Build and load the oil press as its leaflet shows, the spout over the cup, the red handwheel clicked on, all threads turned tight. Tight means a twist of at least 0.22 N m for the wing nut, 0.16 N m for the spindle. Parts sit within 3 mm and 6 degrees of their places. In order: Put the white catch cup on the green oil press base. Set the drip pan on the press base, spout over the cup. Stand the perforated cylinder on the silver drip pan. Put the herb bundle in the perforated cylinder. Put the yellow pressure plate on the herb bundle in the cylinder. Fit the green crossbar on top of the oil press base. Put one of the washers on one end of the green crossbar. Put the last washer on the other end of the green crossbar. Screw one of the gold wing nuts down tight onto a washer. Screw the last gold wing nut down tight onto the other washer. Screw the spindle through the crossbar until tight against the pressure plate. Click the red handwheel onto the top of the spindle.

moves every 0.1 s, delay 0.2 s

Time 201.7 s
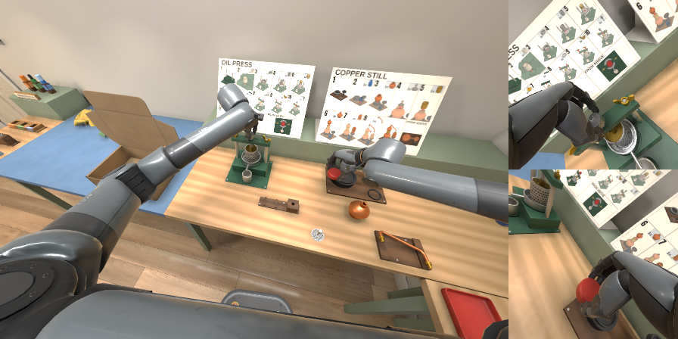C550 R582632359499600500477500597044t517514624i526575625m506574625r486543556e624551259 L496611394499600500468500405014t516476624i525434625m506456575r487460566e427584308

Lt502485495i499513494m500500497r500500497
L500500501t501487496i499512495
Lt501488497i499510497m500500497r500500497
Lt502486497i499512497m500500497r500500497
Lt502483496i499514496m500500497
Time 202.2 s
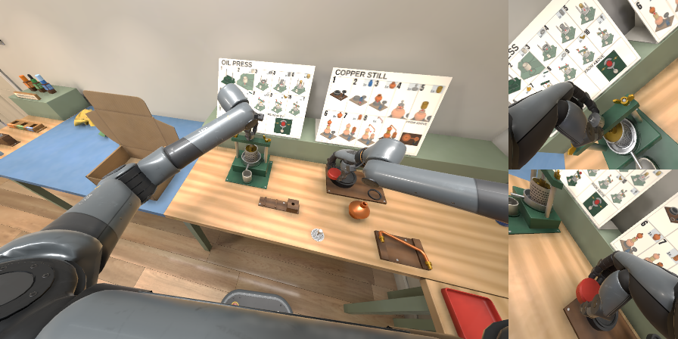C550 R582632359499600500477500597044t517514624i526575625m506574625r486543556e624551259 L496611394499600500468499405012t516475623i525437624m506456572r487460564e427584308

Lt503480495i499517494m500500497r500500497
Lt503478494i499519493m500500497
Lt503475492i498521491m500500497r500499497
Lt503474492i498522491m500500497
Lt504474492m500500497r500499498
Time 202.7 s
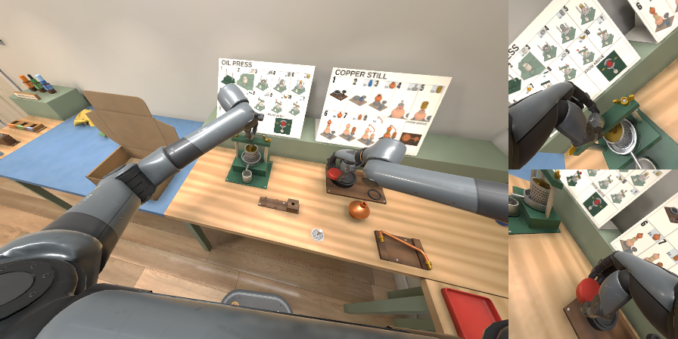C550 R582632359499600500477500597044t517514624i526575625m506574625r486543556e624551259 L496611394499600500468500405011t516475623i525438624m506456567r487459560e427584308

Lm500499498r500499498
hold
hold
L499499501500509500500
L500499501500517500500
L500499501500520500500
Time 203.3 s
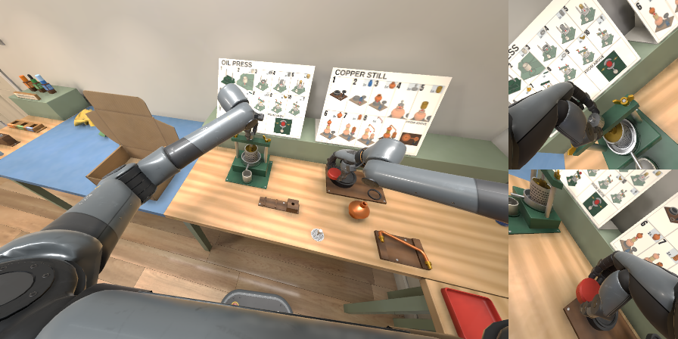C550 R582632359499600500477500597044t517514624i526575625m506574625r486543556e624551259 L496611394500600500468500405011t515474623i525438624m506455564r486458556e427584308

L500499501500521500500
L500499501500521500500
L500499501500521500500
L500499501500521499500
L500499501501521499500
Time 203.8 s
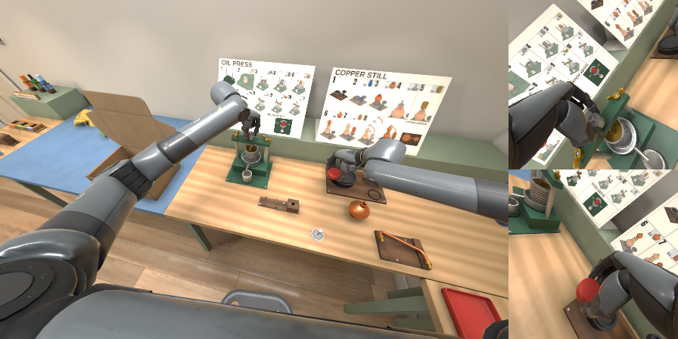C550 R582632359499600500477500597044t517514624i526575625m506574625r486543556e624551259 L497611394499600500437499422011t515475623i525438624m506455564r486458556e425581309

L500499501501521500500
L500499501500522500500
L500499501500522500500
L500500501500521500500
L500500500500521500500
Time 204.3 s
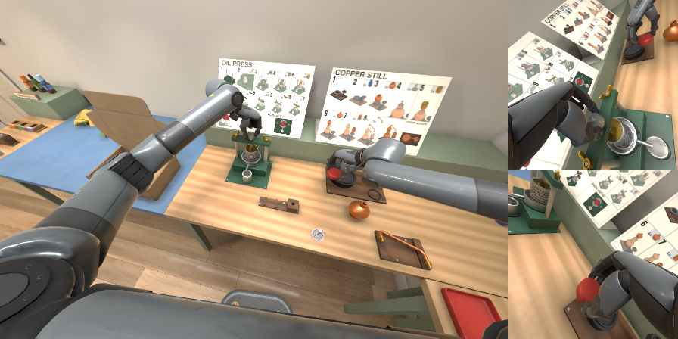C550 R582632359499600500477500597044t517514624i526575625m506574625r486543556e624551260 L497611394499600500412500453011t515474623i525438624m506455564r486458556e427577311

L501499500500521500500
L501500500500521500500
L501500500500520500500
R500500500 L501499499500513500500
hold
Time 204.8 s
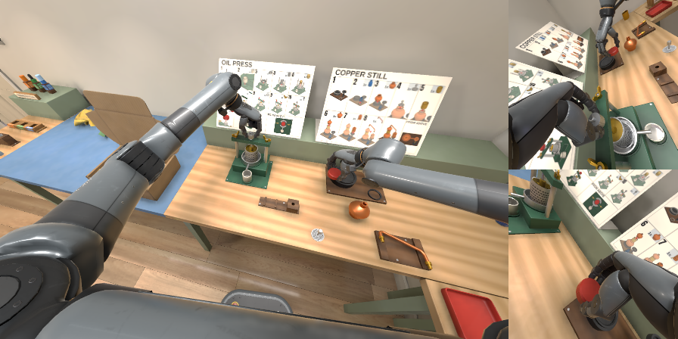C550 R582632359500600500477500597044t517514624i526575625m506574625r486543556e624551259 L497611394500600501401500489011t518475623i525438625m506455564r486458556e435572315

hold
hold
L501500500500507500500
L501500500500513500500
R501500500 L501500500500515500500
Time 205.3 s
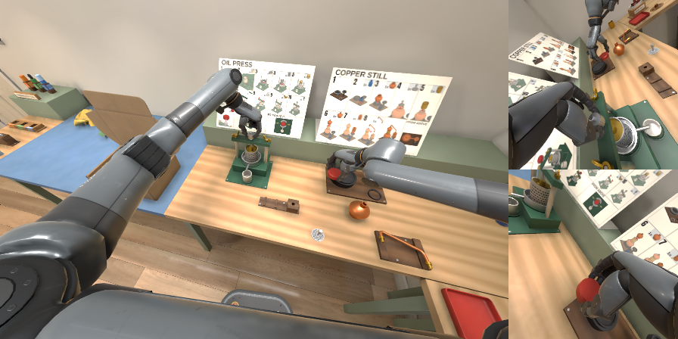C550 R582632359499600500477500597044t517514624i526575625m506574625r486543556e625551259 L497611394500600501400500500011t519475624i525438625m506455564r486458556e438570316

L501500500500514500500t498474491r500499500
R500500500
L500500500500503500500
hold
hold
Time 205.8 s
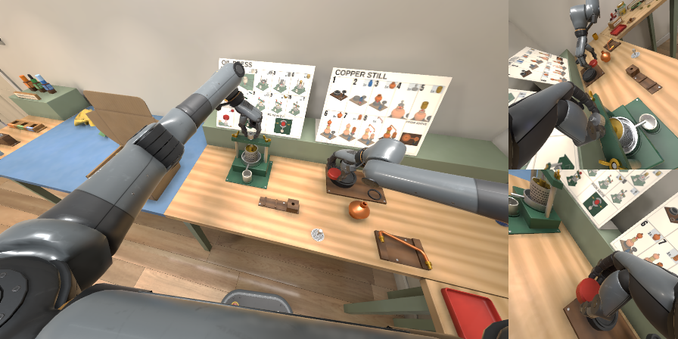C550 R582632359499600500477500597044t517514624i526575625m506574625r486543556e624551259 L497611394500600501402500520012t521475624i525438625m506455564r486457556e447564318

R495498502 Lt497481494i499517493
R489494505 Lt499493498i500506498
R479489509 L500499499t500501500i500499500
R471484512 L500497499t500501500i500499500
R463480515 L499492499t500501500i500498500
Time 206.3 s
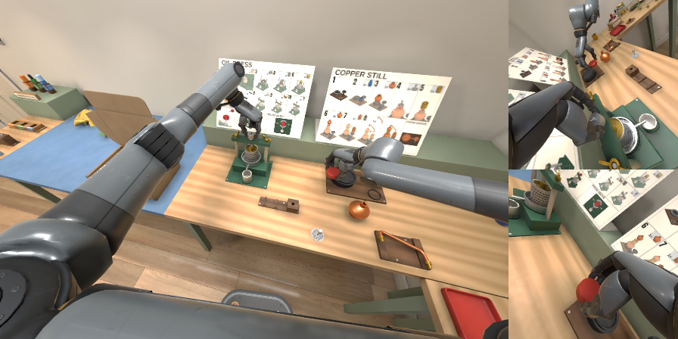C550 R580631359499600500477500597044t517514624i526575625m506574625r486543556e624551261 L497611394500600501402500521012t520475623i525437625m506455564r486457556e448564318

R458477517 L496487497499499501500t500501500i500498500
R456476517500501500500e484501528 L489485491499497501500t500504500i501493500m500500502r500501502
R455476517e481499530 L481488485500494500500t498509500i501489500m500501506r500501505
R454476517e479497530 L471496478500491499500t497507500i501490500m500500506r500501505
R454476517 L464503471499488499500t497504500m500500506r500501505e438525476
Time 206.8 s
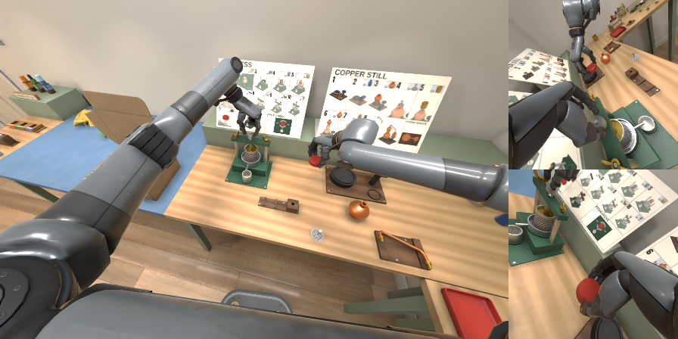C550 R562622367499600499477500597044t517514624i526575625m506574625r486543556e618553272 L496607392499600500402499520016t520478624i525434625m506455564r486457556e442565318

R456475518501501499500 L461507467499487500500m500500505r500501505
R456475517 L461509466499487500500t499500500m500501504r500501504
R456478517 L460510465499486500500m500500503r500501503
R455479518 L460509466499486500500
R455481518 L460510466499486499500
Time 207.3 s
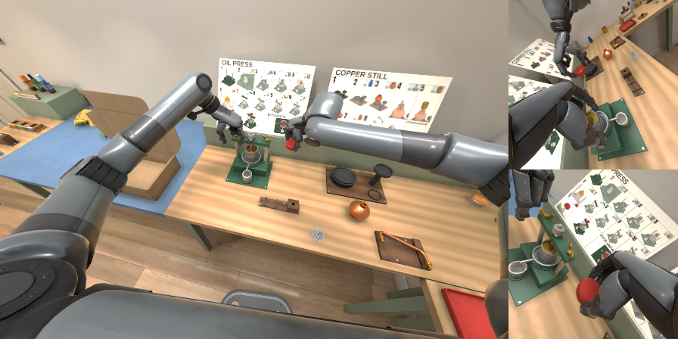C550 R535607377500600500479500598044t517514624i526575625m506574625r486543556e605551288 L477608377499600500400499498029t517485624i526423625m506456573r487459565e411577304

R454484518500501500500e460492524 L461510467500487499500
R453486518 L464509470500488500500
R455489517t502528494i500490498m500483495 L469507474499490500500
R464494514t503532493i500488498m500482494 L478506482499493500500
R474499511501501501500t503535491i499486497m500480493 L488504490499496500500
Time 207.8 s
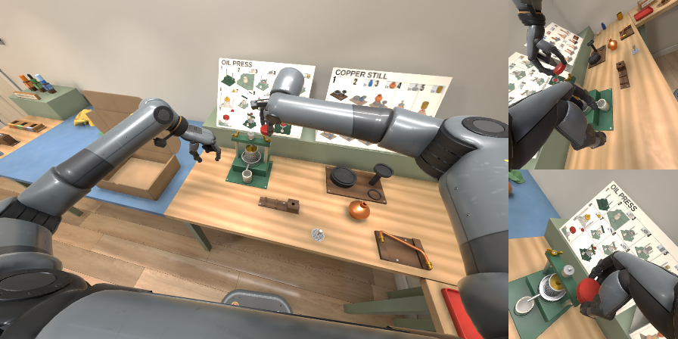C550 R510598387501600499480501598044t517514624i526575625m506574625r486543556e583548302 L456613359500600501404500472029t517485624i526423625m506456575r487460566e388578279

R486502507i499486497 L495501496499498501500
R494504504t502527494i500490498m500484494 L499500499
Rt502525495i500491498m500485495 L501500500500500500500
Ri500491498
R499499499 L499499499
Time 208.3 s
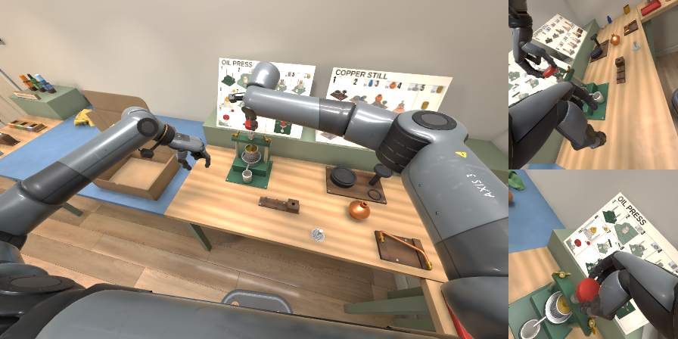C550 R497597393500600500481500598044t516514624i526575625m506574625r486543556e569549306 L449614353499600499406499465029t517485624i526423625m506456575r487460566e383576271

hold
L500500500
hold
R500501501500500499500
R500503501499500498500t502528494i500490498m500483494
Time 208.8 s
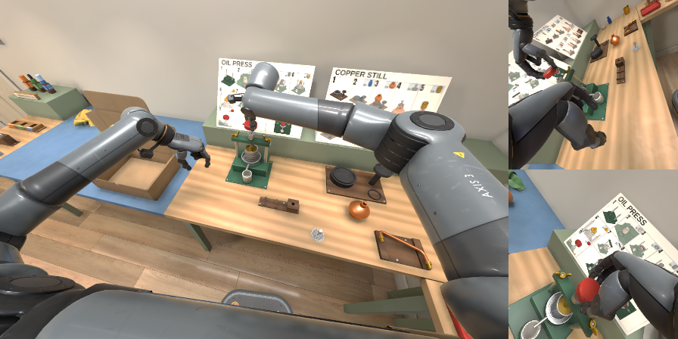C550 R497597393500600500481500598044t517514624i526575624m506574625r486543556e569549306 L449614353500600500406500465029t517485624i526423625m506456575r487460566e383576271

R499507500498500498500t503531493i500488498m500482494
R499511500t503534491i499486497m500480493
R500514500499500499500t503531493i500488498m500482494
R501514500t502525495i500491499m500485495
R500511500i500491499
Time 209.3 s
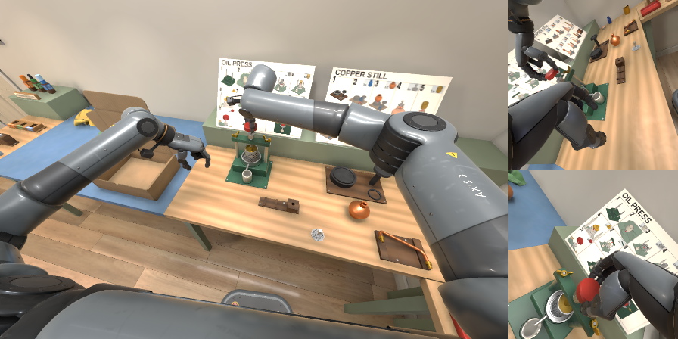C550 R497600393502600498480502598044t517514624i526575624m506574625r486543556e567550306 L449614353500600499406500465029t517485624i526423625m506456575r487460566e383576271

R500507499i500491499
R500504499
hold
hold
hold
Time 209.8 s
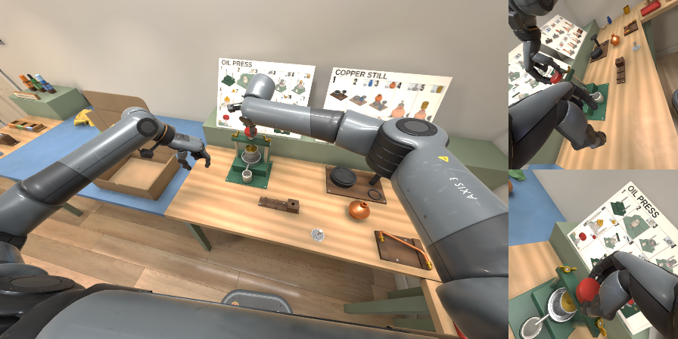C550 R497605393503600498481503598044t517514624i526576625m506574625r486543556e566553306 L449614353500600499406500465029t517485624i526423625m506456575r487460566e383576271

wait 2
R500499499
hold
Rt502526495i500490498m500483495
Rt503529494i500488498m500482494
Rt503532492i499486497m500480493
Rt504539488i499483496m500477491
Rt503535491i499485497m500479492
R501500499t503533491i499486497
R501503499i499486497
R500506499t503534491i499486497
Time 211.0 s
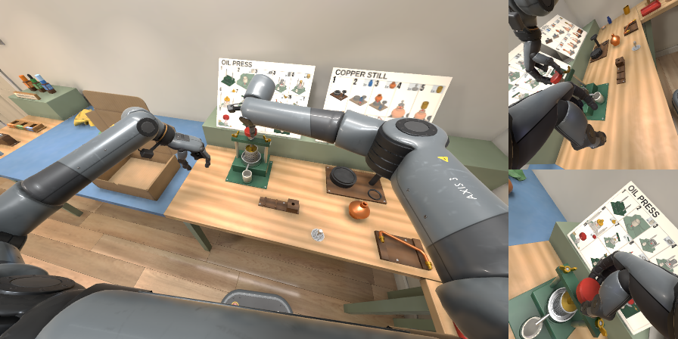C550 R497605393503600498481503598043t517515623i526575625m506574625r486543556e566553306 L449614353500600499406500465029t517485624i526423625m506456575r487460566e383576271

R500508499t503536490i499484497e499501500
R500510499t504540488i499483496m500477491e499502500
R500513499t505544485i499480495m500475490e499504500
R500515499t506546484i499480495m500474490
hold
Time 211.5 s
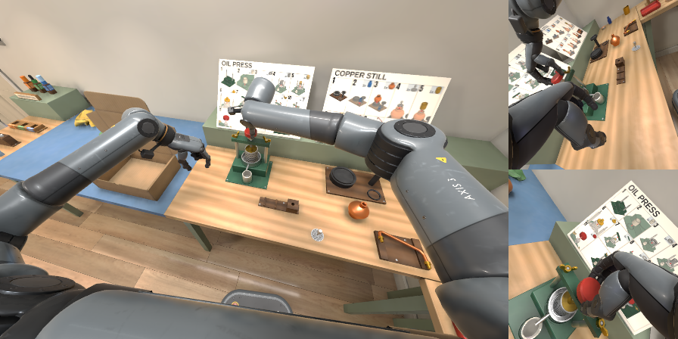C550 R497607393502600499481502598043t516515623i526575624m506574624r486543556e566553307 L449615354500600500406500465029t517485624i526423625m506456575r487460566e383576271

Rt505546484i498479495m500475491
hold
hold
R501516500
R501517500
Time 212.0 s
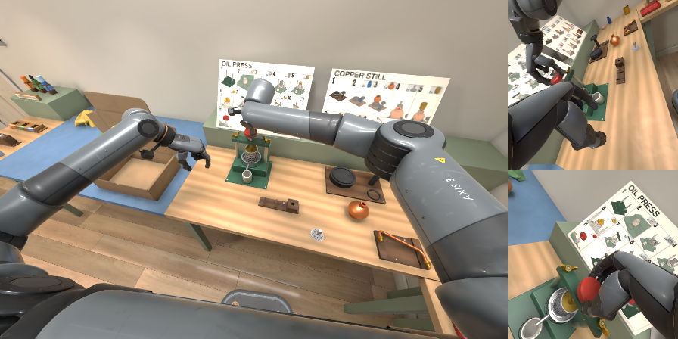C549 R497607394502600499481501598042t515515623i526575624m506574624r486543556e566554307 L449615354500600500406500465029t517485624i526423625m506456575r487460566e383576271

R501518500
R501519499
hold
hold
R501516500t503525495i499489498m500487496
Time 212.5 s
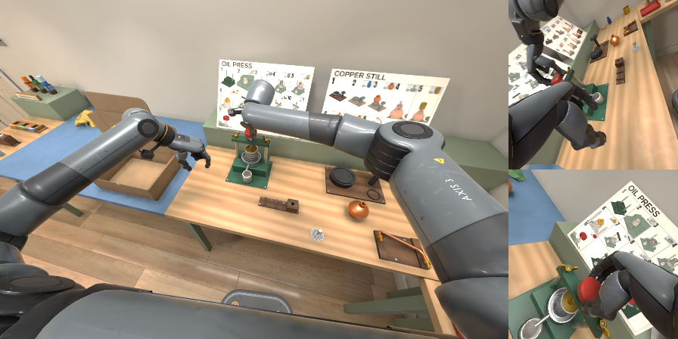C549 R497608394502600500481501598042t515515623i526575624m506574624r486543556e566554307 L449615354500600500406500465029t517485624i526423625m506456575r487460566e383576272

R501513500t501500500i500499500m500499500
R501510500498500500500t500499500i500501500m500501500
R501505500t500499500i500501500m500501500
R500497500499500501500t500499500i500502500m500501500
R500493499t500498500i500502500m500502500
R500492499t501494500i501508500m500508500r500499504
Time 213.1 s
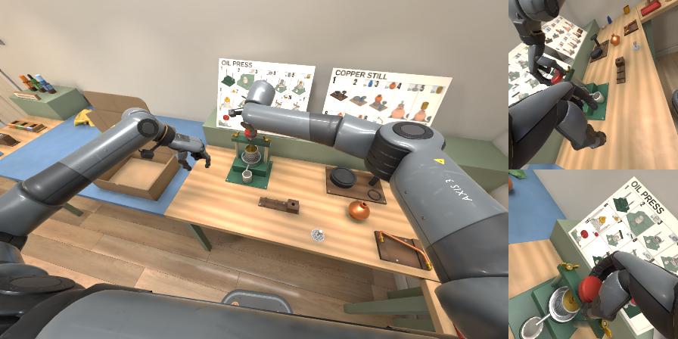C550 R497609393502600498481503598047t515512623i526577624m506576624r486543556e567554306 L449615353500600499406500465029t517485624i526423625m506456575r487460566e383576270

R501493500t502492500i501510500m500510500r500499505
R502488499500500501500t502495500r500499505
R505481496i500503500r500499505
R512474488t500501500r500499505e520486497
R518473480t500501500m500501500r500499504e531484493
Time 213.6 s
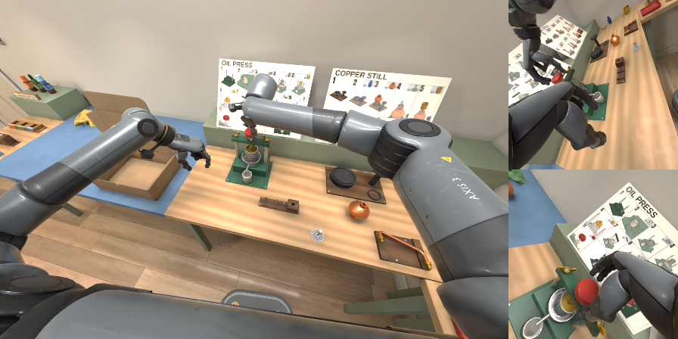C550 R497604392501600498480502598064t517506623i527587624m506586624r487542561e568553306 L449615353500600499406500465029t517485624i526423625m506456575r487460566e383576270

R526476472e540488488
R532482466500500501500e547491482
R535487463r500500501e547491478
R534490463
R529494468
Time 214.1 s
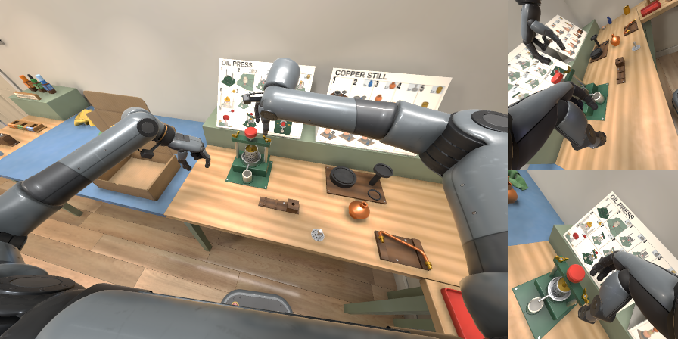C550 R508592381500600499480501598064t517506623i527587624m506587624r487540566e586546301 L449615353500600499406500465029t517485624i526423625m506456575r487460566e383576271

R522498475
R514502485
R507503493
R502502498
hold
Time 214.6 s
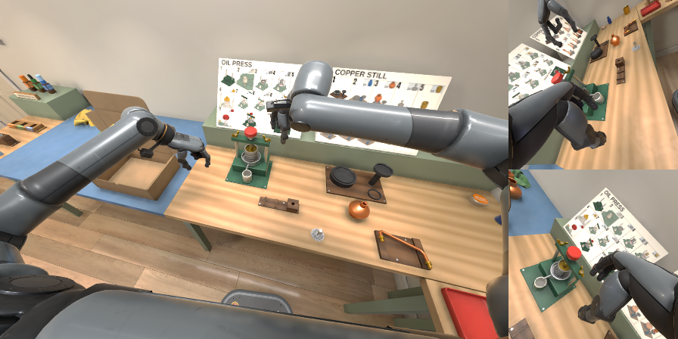C550 R522589366500600499481501598064t517506623i527587624m506587624r487540567e602543290 L449614353500600500406500465029t517485624i526423625m506456575r487460566e383576271

hold
hold
hold
hold
hold
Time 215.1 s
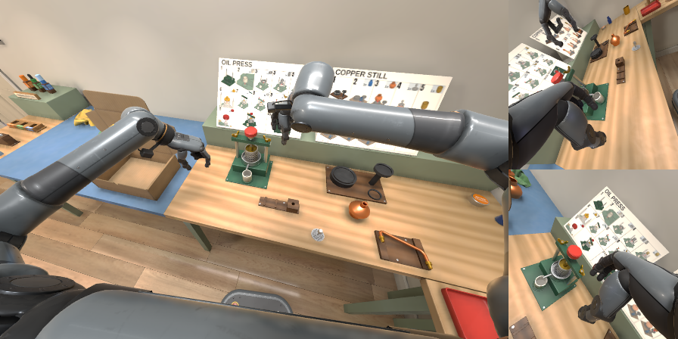C550 R522589366500600498481502598064t517506623i527587624m506587624r487540567e603544290 L449614353500600499406500465029t517485624i526423625m506456575r487460566e383576271

hold
hold
hold
hold
hold
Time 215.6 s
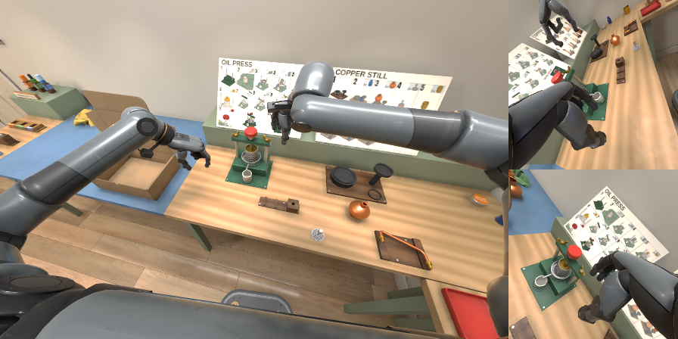C550 R522589366500600498481502598064t517506623i527587624m506587624r487540567e603544290 L449614353500600499406500465029t517485624i526423625m506456575r487460566e383576271

done
